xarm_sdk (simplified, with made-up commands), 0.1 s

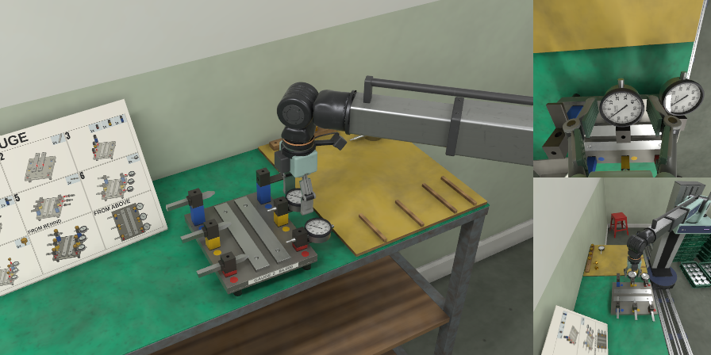R 598 -555 95, 0 0 -100, 2 100 0, 66. Base. Camera 1103 341 926, -35 -72 -60, -89 45 -3
arm.set_servo_cartesian([598.0, -555.2, 94.5, -179.9, 0.2, 178.8])
arm.set_gripper_position(588)
base.move(0.0, 0.0, 0.0)

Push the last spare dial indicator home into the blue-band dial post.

arm.set_servo_cartesian([588.3, -561.4, 125.8, -179.8, 0.0, 178.8])
base.move(0.1, 0.0, 0.0)
